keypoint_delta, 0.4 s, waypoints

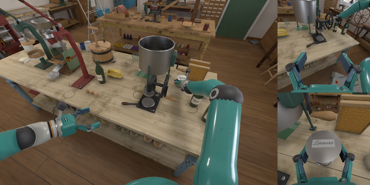R 326 600 697, 12 52 85, 99 0 -13, 79. L -197 454 291, 73 36 58, 65 -8 -76, 96. Camera 697, 0 72 69, 100 0 0

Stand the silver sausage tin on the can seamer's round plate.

R435364465523496502495496499 L500500500499500499499500499
